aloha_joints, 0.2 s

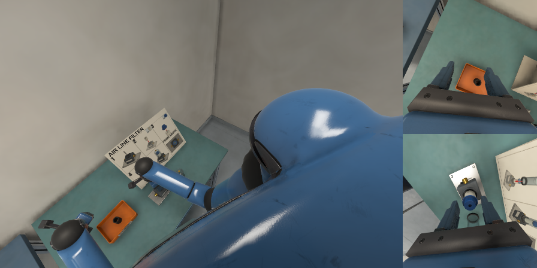R joints -26 7 97 0 -104 113, 436 -39 970, 0 0 -100, 100 5 0, 50. L joints 4 -10 122 -12 -85 -157, 461 286 1039, 44 24 -86, 47 -88 0, 69. Torso joints 845. Base. Camera 86 -48 1763, 46 -39 -80, -65 -76 0
[0.063, -0.170, 2.133, -0.210, -1.478, -2.748, 0.73, -0.460, 0.121, 1.692, 0.004, -1.815, 1.979, 0.53, 0.845, 0.000, 0.000, 0.000]

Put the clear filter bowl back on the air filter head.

[0.063, -0.170, 2.133, -0.210, -1.478, -2.748, 0.73, -0.457, 0.130, 1.751, 0.004, -1.883, 1.793, 0.53, 0.845, 0.000, 0.000, 0.000]
